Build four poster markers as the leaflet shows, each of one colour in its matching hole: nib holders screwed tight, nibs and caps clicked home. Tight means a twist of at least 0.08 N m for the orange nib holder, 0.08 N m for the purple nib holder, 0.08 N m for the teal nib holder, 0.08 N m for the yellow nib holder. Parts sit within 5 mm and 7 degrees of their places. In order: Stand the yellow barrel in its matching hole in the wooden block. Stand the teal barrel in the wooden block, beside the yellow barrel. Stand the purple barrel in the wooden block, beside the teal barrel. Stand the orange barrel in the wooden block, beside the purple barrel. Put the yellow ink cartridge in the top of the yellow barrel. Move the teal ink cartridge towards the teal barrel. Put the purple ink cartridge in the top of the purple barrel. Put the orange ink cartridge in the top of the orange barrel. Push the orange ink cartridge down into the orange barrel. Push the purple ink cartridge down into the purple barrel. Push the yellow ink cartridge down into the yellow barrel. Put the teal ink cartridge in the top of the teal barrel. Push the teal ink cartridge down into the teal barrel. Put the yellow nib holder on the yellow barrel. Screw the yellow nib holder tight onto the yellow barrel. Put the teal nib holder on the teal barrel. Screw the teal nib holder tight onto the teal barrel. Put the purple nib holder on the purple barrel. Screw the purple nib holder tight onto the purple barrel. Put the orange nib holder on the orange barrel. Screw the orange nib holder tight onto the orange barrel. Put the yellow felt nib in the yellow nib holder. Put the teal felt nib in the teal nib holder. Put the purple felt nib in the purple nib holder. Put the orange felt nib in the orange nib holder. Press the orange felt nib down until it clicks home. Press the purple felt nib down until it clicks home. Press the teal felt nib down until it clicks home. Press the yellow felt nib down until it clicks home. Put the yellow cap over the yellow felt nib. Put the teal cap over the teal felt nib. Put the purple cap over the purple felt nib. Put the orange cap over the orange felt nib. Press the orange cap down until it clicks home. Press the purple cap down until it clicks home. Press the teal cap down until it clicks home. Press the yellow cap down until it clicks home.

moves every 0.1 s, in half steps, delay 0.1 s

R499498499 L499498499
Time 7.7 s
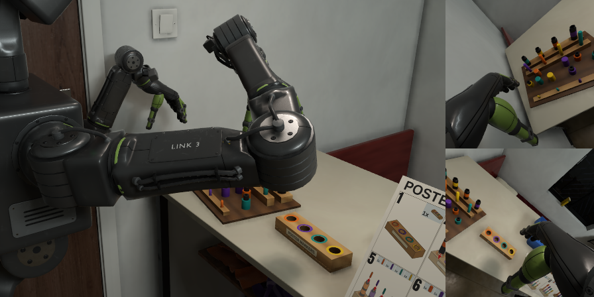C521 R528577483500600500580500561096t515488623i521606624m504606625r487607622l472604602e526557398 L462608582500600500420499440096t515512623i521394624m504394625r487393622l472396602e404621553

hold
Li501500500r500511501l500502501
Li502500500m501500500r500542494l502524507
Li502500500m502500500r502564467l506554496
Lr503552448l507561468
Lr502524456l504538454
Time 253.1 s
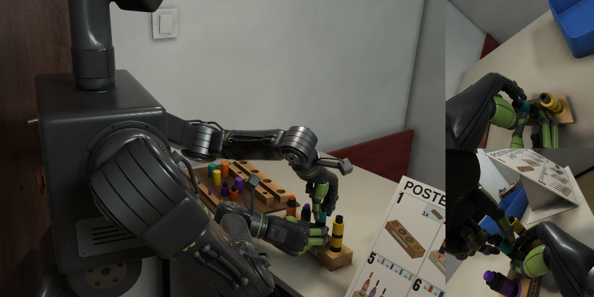C521 R562644496578527556558501418017t515530624i524562625m507562625r490543556l478541551e514623416 L564634495500600500436500423020t515471625i524437626m506434626r490460566l478461559e491602525

Lt501486496i499504498m500508497r500500497l501500497
L498498497500518500500i499505498
L498500497500560500500t501487496i499506498m500508497r500500497l501499497e467486547
L497500499500594500500r500500497l501499497
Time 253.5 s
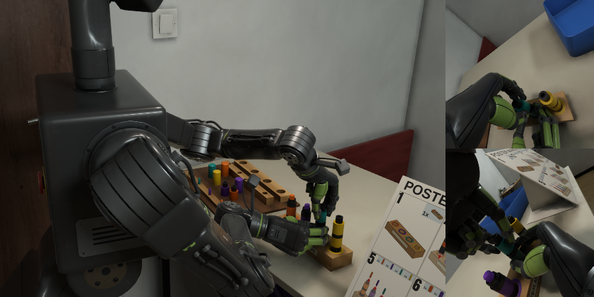C521 R562644496578528556558501418017t515530625i524562625m507562625r490543556l478541551e514623416 L564634495500600500422500437018t515469624i524437625m506436626r490460563l479461556e488600529

L497500499498608501500t501486496i499507498m500509497
L496500498498612501500t501484496i499508498r500500497l500500498
L498500497500610500500t501483495m500510497l500500498e463458549
L499500496499606498500r500499497l500500498e483432543
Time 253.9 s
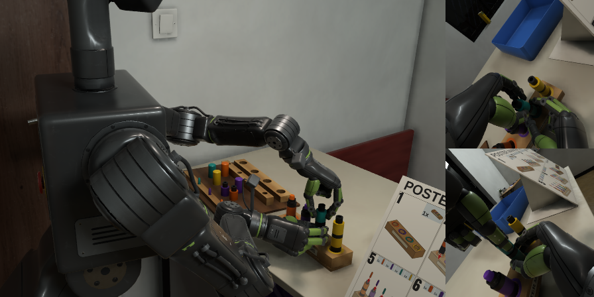C521 R562644496578528556558501418017t515530624i524562625m507562625r490543556l478541551e515623416 L563634495499600501401498512017t515469624i524437625m506436626r490460559l479460553e478594542

L499500498497596499500m500510496l500499498e500430529
L500500500497586499500r500499498e513456508
L500500500499584498500
L501498497500586500500
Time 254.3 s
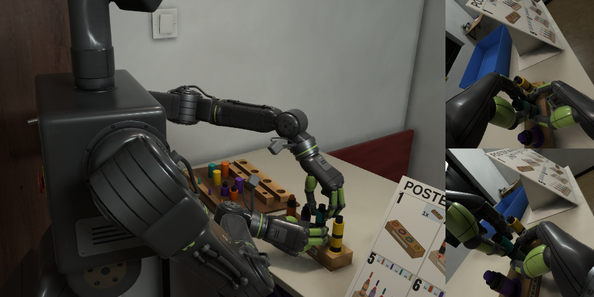C521 R562644496578528556558501418017t515530624i524562625m507562625r490543556l478541551e515623416 L563634496499600500430499571017t515469624i524438625m506436626r490459557l479459552e480584544

L501498497500590500500r499499499l500499499
L501500497500598500500
L501500497500606500500
L501500497500612500500r500498499
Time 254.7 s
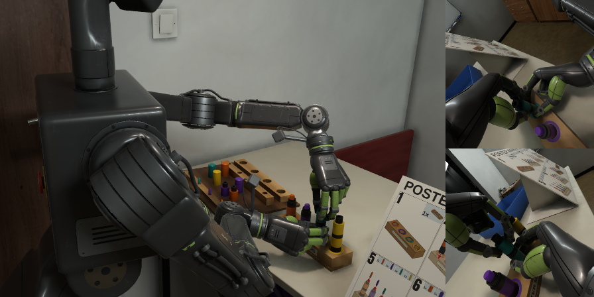C521 R562644496578528555558501418017t515530624i524562625m507562625r490543556l478541551e515623416 L564634496500600500493500600017t516469625i524438625m506436625r490458556l478458551e493584533

L499500496501606502500t500487496i499506498m500507498r500499500
L499498496501570502500t500496499i499502499m500502499
L498498497501528502500t500501500i500499500m500499500r500501500
L494498499501500502500t500503500i500497500m500497500r500501500
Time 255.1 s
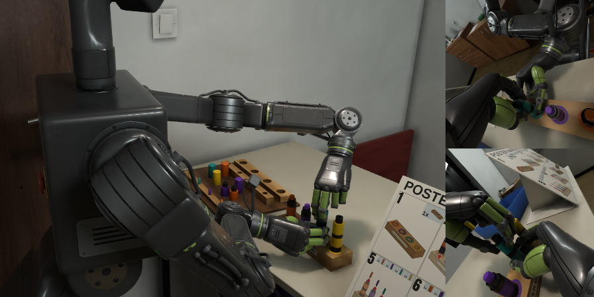C521 R563644495578528556558501418017t515530625i524562625m507561625r490543556l478541551e515623416 L564634496500600499543501590019t517470625i524437625m506436626r490457556l478458551e506580519

L496498498501480502500t499505500i500495500m500495500e486500519
L499498498503444501500t499506500i500493500m500494500r500501504l500501504
L500498500502412499500t499505499i500496500m500496499l500501503
L497498499500394500500t499502499r500501507l501502506
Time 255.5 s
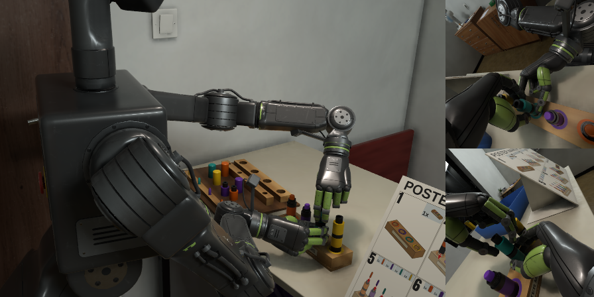C521 R562644496578528556558501418017t515530625i524562625m507562625r490543556l478541551e514623416 L564634496499600501507499600031t516476625i524430625m506430625r490459559l478459553e497582530

L496496498499392498500t499500500i499500500m500501500r500501505l500500503e416510579
L495496496499398498500m500501500r500501504l500500503
L498496497499406498500r500500502l500500502
L499496496499412498500r500500502
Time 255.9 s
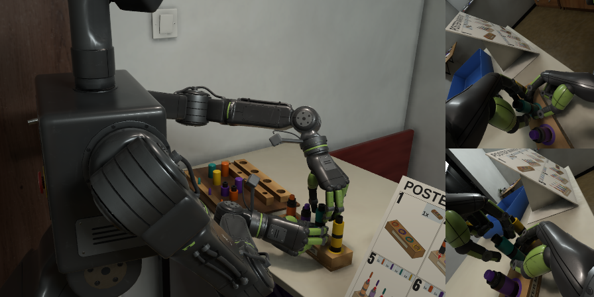C521 R562644496578528556558501418017t515530624i524562625m507562625r490543556l478541551e515623416 L564634496499600500437499578031t515477625i523430625m506430625r490460564l478460557e482583543

L498496494499418498500e471506517
L497496495500420500500l500500501e478536500
L497498495500412500500e490570478
L501498497500400500500e504578463
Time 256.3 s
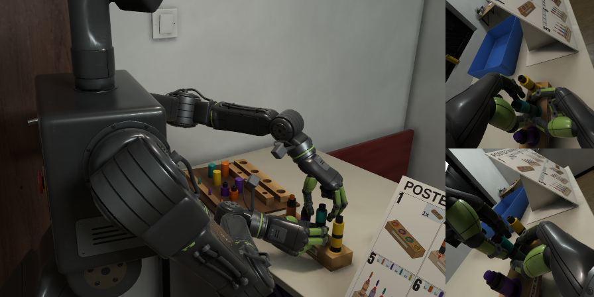C521 R562644496578527556558501418017t515530625i524562625m507562625r490543556l478541551e515623416 L563634496499600500404499528031t515476625i523430625m506431625r490460566l478460559e477590544

L501500497500392500500l501501501
L501498497500390500500t500497500i500502500m500502500
L501496497502390499500t500494500i500504500m500504500
L499498496501392502500i500504500m500504500
